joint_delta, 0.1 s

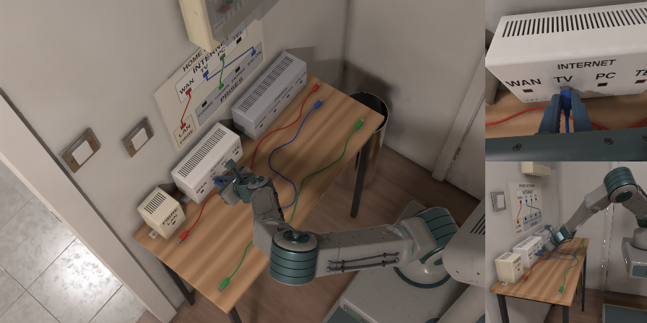R joints -60 61 -55 117 154 32 73, 654 151 60, 77 0 -64, 0 -100 0, 14. Torso joints 516. Base. Camera 4 608 1574, 37 -32 -87, -77 -63 -10

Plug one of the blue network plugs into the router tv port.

R501511492487487500521486 B500500500
